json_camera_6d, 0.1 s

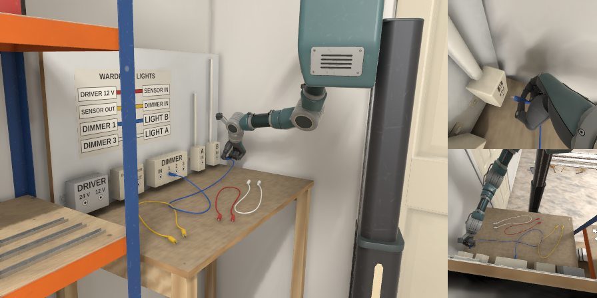R 8 51 1653, -47 83 30, 55 1 83, 1, tips 18 34 106, 19 56 108, 6 44 65, -10 42 58, -22 41 53. Base. Camera 442, 2 -98 -21
{"arm": {"position": [0.008, 0.051, 1.653], "rotation": [-0.690, -0.556, 0.463, 0.553, 0.007, 0.833], "gripper": 0.001, "thumb": [0.018, 0.034, 0.106], "index": [0.019, 0.056, 0.108], "middle": [0.006, 0.044, 0.065], "ring": [-0.010, 0.042, 0.058], "little": [-0.022, 0.041, 0.053]}, "base": [0.000, 0.000, 0.000]}

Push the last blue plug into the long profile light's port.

{"arm": {"position": [-0.001, 0.050, 1.659], "rotation": [-0.690, -0.556, 0.464, 0.554, 0.007, 0.833], "gripper": 0.000, "thumb": [0.019, 0.038, 0.104], "index": [0.019, 0.053, 0.107], "middle": [0.006, 0.045, 0.065], "ring": [-0.010, 0.042, 0.058], "little": [-0.022, 0.041, 0.053]}, "base": [0.000, 0.000, 0.000]}
